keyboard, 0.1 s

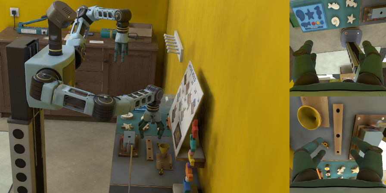R 88 920 1660, 0 100 0, -100 0 -3, 66, tips 18 -41 131, 19 41 131, -19 42 131, -19 -41 131. L -86 640 1997, 0 100 0, -12 0 -99, 112, tips 19 66 131, 19 -66 131, -19 -66 131, -19 66 131. Base. Camera 1011, 3 40 92, 100 -6 0

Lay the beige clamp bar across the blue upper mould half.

R> f7 x6 thumb 0 6 0 index 0 -6 0 middle 0 -6 0 ring 0 7 0
